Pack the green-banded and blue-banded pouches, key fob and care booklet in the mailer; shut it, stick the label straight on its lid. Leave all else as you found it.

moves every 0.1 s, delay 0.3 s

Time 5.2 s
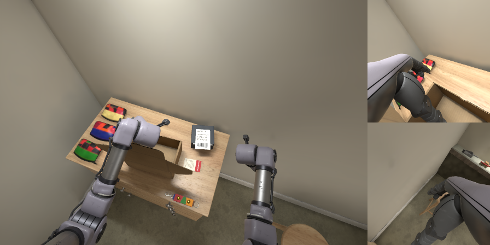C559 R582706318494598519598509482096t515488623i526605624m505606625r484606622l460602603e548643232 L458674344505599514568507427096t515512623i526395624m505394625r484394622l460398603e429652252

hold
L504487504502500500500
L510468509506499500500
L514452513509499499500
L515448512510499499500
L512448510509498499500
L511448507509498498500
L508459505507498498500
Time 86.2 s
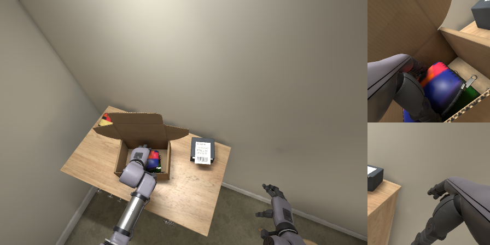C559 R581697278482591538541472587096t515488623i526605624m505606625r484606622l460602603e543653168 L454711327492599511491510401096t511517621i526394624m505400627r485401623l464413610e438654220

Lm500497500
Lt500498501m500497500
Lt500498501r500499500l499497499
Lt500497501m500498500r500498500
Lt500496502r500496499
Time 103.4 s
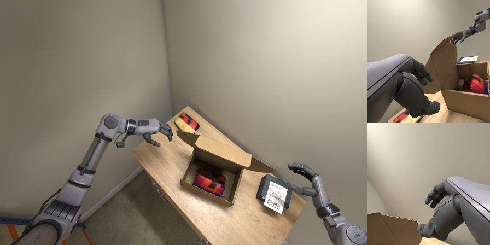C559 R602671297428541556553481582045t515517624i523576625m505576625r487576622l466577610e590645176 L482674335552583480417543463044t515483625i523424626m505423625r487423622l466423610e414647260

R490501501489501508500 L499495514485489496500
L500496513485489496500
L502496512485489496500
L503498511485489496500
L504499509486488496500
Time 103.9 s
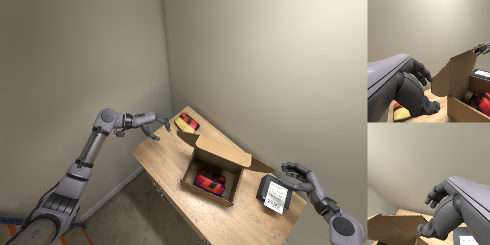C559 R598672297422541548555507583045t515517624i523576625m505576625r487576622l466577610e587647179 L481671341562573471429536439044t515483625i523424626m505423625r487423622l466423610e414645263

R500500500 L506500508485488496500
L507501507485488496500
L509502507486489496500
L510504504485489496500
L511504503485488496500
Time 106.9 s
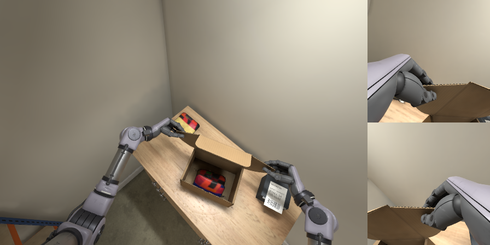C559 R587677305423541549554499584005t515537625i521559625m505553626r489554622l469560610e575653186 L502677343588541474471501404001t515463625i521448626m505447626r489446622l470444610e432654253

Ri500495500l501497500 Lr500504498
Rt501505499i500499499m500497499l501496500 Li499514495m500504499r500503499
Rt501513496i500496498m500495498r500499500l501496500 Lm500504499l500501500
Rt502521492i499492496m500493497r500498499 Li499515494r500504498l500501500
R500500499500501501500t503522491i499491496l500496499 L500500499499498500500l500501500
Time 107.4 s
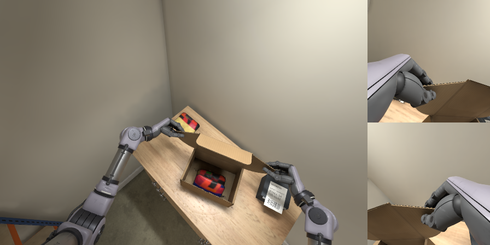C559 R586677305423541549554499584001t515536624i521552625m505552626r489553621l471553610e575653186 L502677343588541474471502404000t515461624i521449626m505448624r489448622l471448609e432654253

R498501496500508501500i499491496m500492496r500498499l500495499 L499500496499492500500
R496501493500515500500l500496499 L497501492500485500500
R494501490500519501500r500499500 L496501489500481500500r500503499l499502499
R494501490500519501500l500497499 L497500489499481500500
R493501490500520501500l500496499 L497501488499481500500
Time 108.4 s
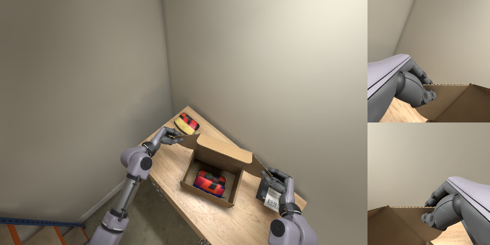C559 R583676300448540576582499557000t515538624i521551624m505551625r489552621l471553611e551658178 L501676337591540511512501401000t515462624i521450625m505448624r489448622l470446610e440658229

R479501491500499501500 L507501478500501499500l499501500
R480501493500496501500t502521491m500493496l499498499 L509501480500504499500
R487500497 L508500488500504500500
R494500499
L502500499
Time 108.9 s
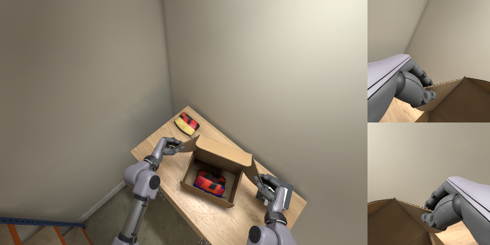C559 R575677294457540581588499547000t515539624i521552624m505551626r489551620l472547609e531657175 L502677327589540522523501403000t515461624i521448626m505448624r489450622l471448609e451657213

hold
Rt501515494i499492497m500494497l500501500 Lt502483493i499512495r500501500l500501500
R499500501500497500500t500505498i500497499m500498499 L502500499499503499500t501494498i500504499m500501500r500501500
R498499501500495500500t500499500i500501500m500501500 L502499498499505499500t500501500i500499500m500499500r500499500l500499500
R495499500500493500500r500501500 L503499496500507500500
R492500499500492501500i500501500m500501500r500502500l500501500 L505499493500508500500t499500500m500499500r500498500l500498500
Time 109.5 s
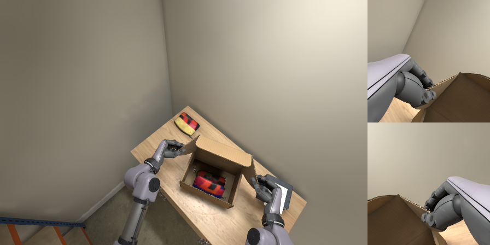C559 R572676293456540580588499548000t515539624i521553625m505552625r489551620l472548608e528656174 L503676325589541520522501402000t515461624i521447626m505448624r489451621l471447609e451657210

R489500498500491501500t499500500m500501500 L507500490500509500500t499500500i500500499m500499500l500498500
R486500498500490500500t499499499i500501499m500502499r500504500l499503500 L508501488500511500500t499501499i500499499m500498499r500497500l499496500
R484500499500488500500t499497499i500504499m500507499r499509501l498509501 L510501488500513499500t499503498i500496498m500494499r499493500l498492500
R484501501500486500500t499495499i501506499m500510499l497513501 L511500488500514499500t499504498i501490499m500491500r499490500l499494500
R485501502500485500500t499492498i501507498m500514498r499509501l497514501 L512500489500515500500t499507498i501491497m500488499r499487500l498491500
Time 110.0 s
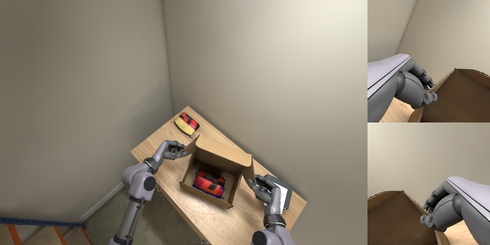C559 R569676292447540575581499558012t516532625i522559626m505557627r489552620l471549608e533656171 L504676321591541510511501401011t516468625i521441627m505444625r489449621l470445609e447657212

R486501503500484500500t498490498i501509498m500511499r499510500l497516500 L512500491500516500500t499510499i501492497m500488501r499485500l498492500
R487501504500482501500t499488498i501510498m500509500r499515500l497512500 L512500494500518500500t499512499i501493497m500490501r499490500l498490501
R490500505500482500500t499487499i501512499m500508501l497512500 L510500496500518500500t500512499i501492497m500490501r499486500l497488500
R494500504500482500500t500490501i501514499m500510501r499513501l498512500 L508500497500518500500t500509500i501489498m500490500r499488500l497486500
R496500503499482499500t500492501i501515499m500511500r499513500l497513500 L504500499500517500500t500508501i501489499m500489500r499487500l497487500
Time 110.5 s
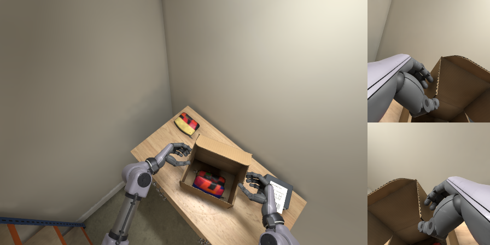C559 R562677292433540563568499573038t515520624i523574625m505572625r488564621l468566610e539657171 L509677315591540491490501400036t515479624i523425625m505430624r488435621l468434609e443658216

R505499499498484495500t501493501i501514499m500511500r499514500 L496499502502516504500t500508501i501490500m500489500r499488500l498490500
R512497495497485491500t501492501i501512500m500510500r499512500l499507499 L488498505504515508500t500509501i501489501m500489500r499488500l498493499
R516498493496486489500t500495500i501510500l499504499 L485498507506514510500r499491500l499494498
R517498495496487489500t500498500l499505498 L486498510506514510500i501494501l499495498
R518498498497487488500i500502501 L486498512507514511500i500495501
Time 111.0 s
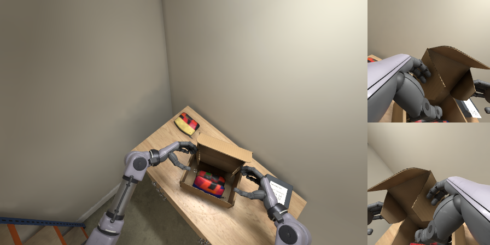C559 R559677291418544537541498591073t515504624i525595623m505588625r486588622l464587610e558657176 L510676314582544463458501409070t515495624i525408622m505412625r486413622l464413610e436658232

R519497500497487487500i500498501 L487498515507513511500i500497502
R521498503497487487500i500496502 L488498517508512510500i500500502
R522498506498488487500i499495501 L490497520509512510500i500503501
R521497510500489487500i500495501 L493497522510512509500i500504501
R518497513502490486500i500495501 L498497523512510508500i500504500
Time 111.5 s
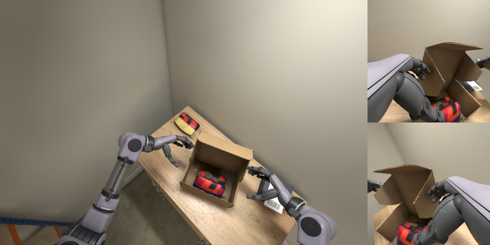C559 R568676289423561517520498598083t515500624i526602624m505593626r485593622l462592608e570655181 L503676318564561453439502421082t514500624i525399624m505407625r485407621l463411609e433656244

R513497517506492486500 L504497521515508505500i500504500
R507497519509494486500i500497500 L510497518516505502500i500503500
R503498521512497487500 L514498516517503500500i500502500
R500498521513498489500 L516498515517502499500
R499499513508499493500 L510499509511501499500
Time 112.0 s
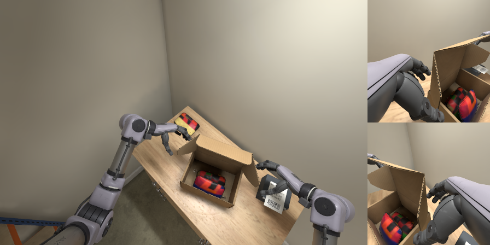C559 R579675295440579506499492600079t515500624i525594626m505593626r485593622l462592607e575653196 L500675330545579459424509435079t514500624i525406625m505407625r485407621l463410609e440652258

R500499505
L500500500
hold
hold
hold
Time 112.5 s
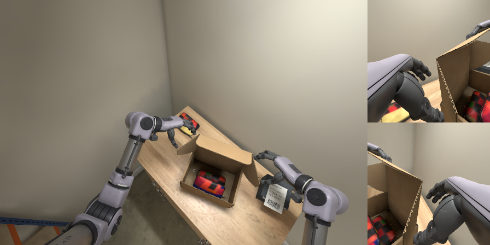C559 R579675302450585516494479598078t515500624i525593625m505593626r485593622l462592607e572653199 L505675336544585473423521440078t514500624i525407625m505407625r485407621l463410609e444652258

R493499504 L507499495499499500500
R485498508499499501500 L514498491499498501500
R481498509498499501500 L518498488499498501500
R481499507 L517499488499499500500
R480500505 L517500488499499500500t501499500
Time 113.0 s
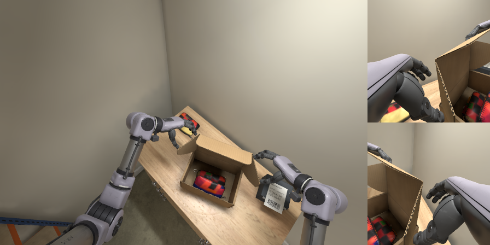C559 R578675303450585516494479598078t515500624i525593625m505593626r485593622l462592607e571654200 L507675335545585473424521439078t514500624i525407625m505407625r485407621l463410609e445652258

R479500504 L516499488
R479500504 L517499487
R479500502 L516501486
R482503497503500499500t501502501 L511503485503500499500
R486506491506500497500 L504506483506500498500t501498500
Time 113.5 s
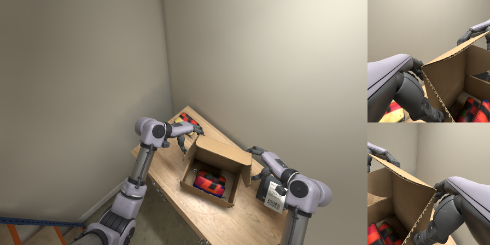C559 R567674306450585514494480598079t515499624i525593625m505593626r485593622l462592607e560655205 L516674328545585473425519437078t514501624i525407625m505407625r485407621l463410609e454653252

R489509485507500496500 L497509481508501497500
R490510483508500496500 L495510482508500496500
R492512483509500497500 L494512483509500496500i500501500
R493514483510500497500t501501500 L493514482509500496500
R494515484510500496500 L493515484509500496500t501499500
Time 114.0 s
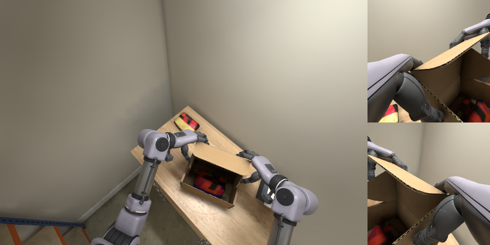C559 R559677302454586522493471596078t515501625i525593625m505593626r485593622l462592607e548658198 L518677320548586482426529440078t515500624i525406625m505407625r485407621l463410609e457656238

R493516485510500496500 L493516485510500495500i500502500
R494517486510500496500 L494518486510500495500t502499501
R495518488510500496500 L495518487510500496500i500503501
R496519489510500496500 L495519489510500496500
R496518490509500496500t501500500 L496519491509500496500t501500500
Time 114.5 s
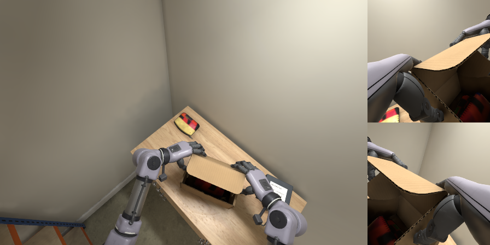C559 R556684295459584536490457590078t515501625i525594625m505593626r485593622l462592607e545659186 L515684313554584495428543445077t515499624i525406625m505407625r485406621l463410609e452658227

R497512494 L497513494
R499505498502500499500i500498501 L499506497502500499500t500499500i500502500m500501500r500503500l500500501
Rt501500500 Lt500493501i500504501m500502500r500505500l500502501
Ri500498501 Lt500490501i500505501m500503500
R500499500t501500499i500497500 L499499501499500501500t500494500i500504500m500502500r500502500
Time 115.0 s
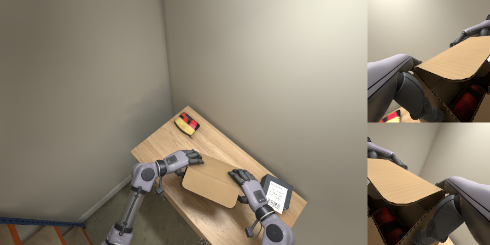C559 R555691291464580547487445583078t515501625i525594625m505593626r485593622l462592607e544658176 L513691309559580506431555452078t515499625i525405626m505407625r485407621l463410609e445658219

R504494500497500502500t500503500i500499500m500499500r500498500l500498501 L497493504497500502500t500501500i500501500m500499500r500498500l500499500
R509487500493500503500t500508501i500498500m500498500r500495500l501496502 L495487509494500503500t500506499i500499500m500498500r500497500
R512480503491501503500t500509501i500497500 L498483513492502506500m500497500r500496500l500498499
R512476506491500504500t500505501i500498501 L503482517491504510500t501505500i500499500m500497500l500498499
R515473508491500504500t500502500i500497500m500498500r500497500l501497500 L508488519492506513500i500499500r500497500l499497499
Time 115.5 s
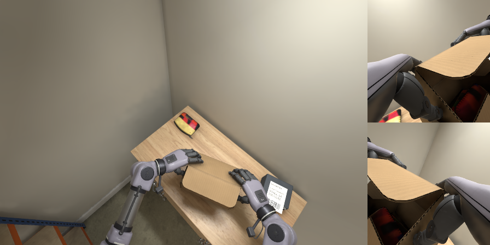C559 R556690291463581545488447584078t515500624i525594626m505593626r485592622l463592608e544658177 L513690310558581505430552451073t515495625i525406625m505409625r485410622l463411609e445658220

R519471507492500503500 L511497521494509515500t501504500i500497500m500496500r500496500l499494498
R520465503494500503500t500494499i500501499m500502499r500505500l499505498 L512503522495510516500t500507499i500495500m500492500r499491500l498491496
R517459500496500503500m500503500l499504499 L512503522496511517500t500510498i501492499m500489500l498490495
R506453502496499504500 L512504521496511517500i501493499m500491500r499493500l498491495
R493452506494499507500t500498500 L512506521497510516500t500505499r500495500l499494497
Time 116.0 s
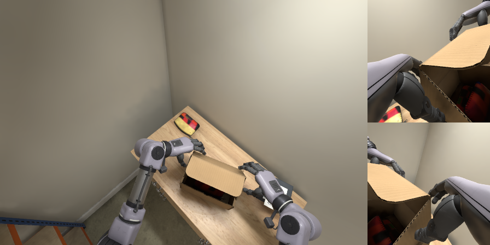C559 R564677294458585533491460591069t515506625i524591626m505590626r486587622l464586609e553658183 L515685319540591488417530453084t516502625i525402626m505404625r485404622l462408608e454657235

R485452510493499509500 L510513519497509515500l499495497
R481454511491499511500 L510521516497508513500r500498500l499496498
R477463512490499513500 L506528510498506508500
R475474514489498514500 L502531505500503504500
R474486514489498515500 L499533500
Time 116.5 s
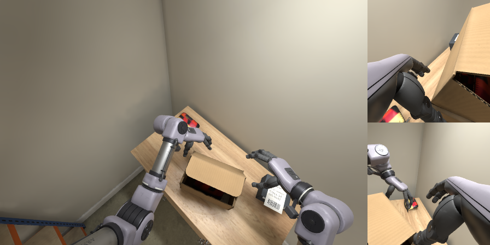C559 R561650296446581522495471595078t515500624i525593625m505593625r485593622l463590608e560656197 L520691329507597476405500470096t515512623i526396625m505394625r484394622l461401605e470646260

R474493515488498515500 L500531499
R473506514488499515500 L500519500
R473519514489499514500 L499507500
R476534513490499513500
R480540511491499511500
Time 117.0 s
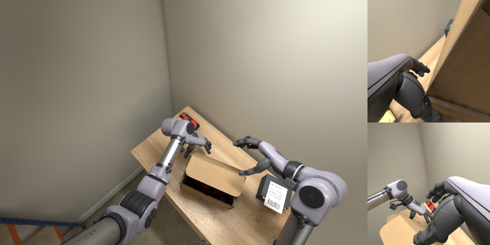C559 R549642302428569506497488599078t515500624i525593625m505593625r485593622l463590608e553654212 L520706330503597475404496473096t515512623i526396625m505394625r484394622l460398603e471644263

R488529506495500507500
hold
hold
R500500500500500499500
hold
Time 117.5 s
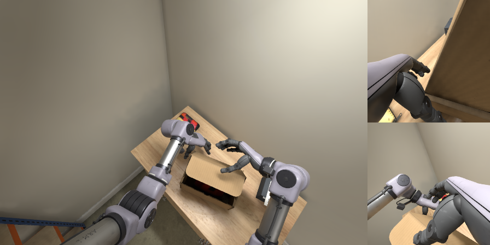C559 R538656307416554496497502600078t515500624i525593625m505593625r485593622l463590608e545654215 L520706330503597475404496472096t515512623i526396625m505394625r484394622l460398603e470644263

hold
R498506492502500499500t500502500i500497500m500498500r500499500l501495501 L499500495
R495513484503501498500t500505500i499494500m500495500r500496500l501494501 L498499490
R492518479504501498500i499494500r501492500 L498500490
R492517481505501498500t500505500i499494500m500495500r500496500 L499500496
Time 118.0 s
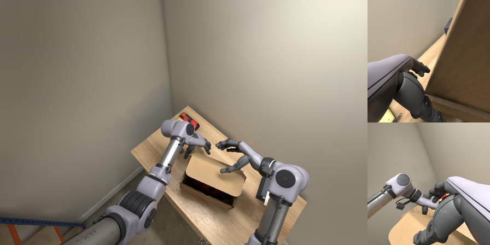C559 R538656307417555497497502600078t515500624i525593625m505593625r485593622l463590608e545654215 L520706330503597476404496472096t515512623i526396625m505394625r484394622l460398603e470644263

R494518486508500497500t500505500i500495500m500495500r500496500l500499500
R496521489510500496500t500505500m500495500r500497500
R498524494511500495500i500497500m500499500
R499525497511500495500t500513499i499493500m500497499
R499526497511500495500t500501500i500500501m500499500
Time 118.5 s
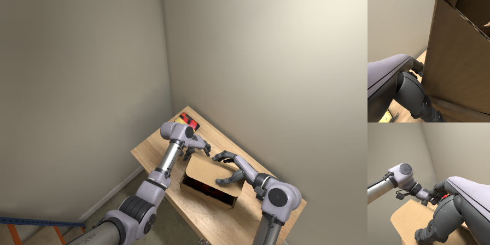C559 R535665299419559504498491600063t515508624i524584625m505586626r486586622l464584609e539657203 L520706328503597475404496472096t515512623i526396625m505394625r484394622l460398603e470646260

R498526496511500495500t499500500i500502500
R497526494512501495500t498497500
R497526494514501494500t497498500
R498525494516500493500
R498526494518500492500
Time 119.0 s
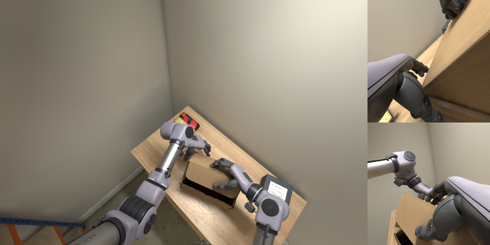C559 R534678297425564516496472596057t517511624i524583626m505583625r486584622l464584609e537658195 L520706328503597475404496472096t515512623i526396625m505394625r484394622l460398603e470646260

R497527494518500492500t497500500
R497525494515500493500t496501500 L500500499500501499500
R498516497510500496500
R500506500t496503500
Rt498502500i500499500l500499500 L500500499500500500500
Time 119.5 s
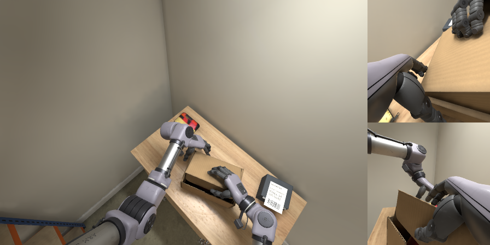C559 R533693294434566537490445583061t516508624i524583625m505583626r486584622l464584609e538658184 L520706328504597476404497472096t515512623i526395625m505394625r484394622l460398603e470646260

Rt500506500i500497500m500498500l501496500 Li500498499
Rt500510499i500494500m500497499r500499500l501494500
Rt500511499l501496500
R502498502496499502500t499504501i500502501m500502500r500502500l499503500
R503498503493498503500t499492501i501511501m500510501r499508500l498509500
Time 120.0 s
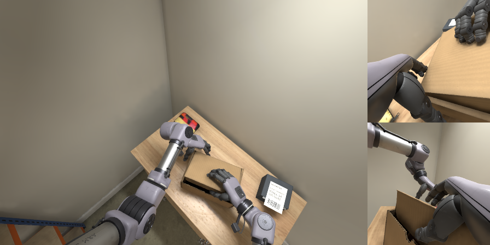C559 R533694293435565539490442581058t516509624i524581625m505583625r486584622l465580609e539658184 L520706328504597476404497472096t515512623i526395625m505394625r484394622l460398603e470646260

R503497501491498504500t500485500i502518500m500514500r499512500l497515497 Li500497499
R501496498491499504500t499485499m500513500r499512500l498511498
R499496496492499503500t498489498
R499498495495499502500t498493499r500503500
R498500494497500502500t499499500l500502499
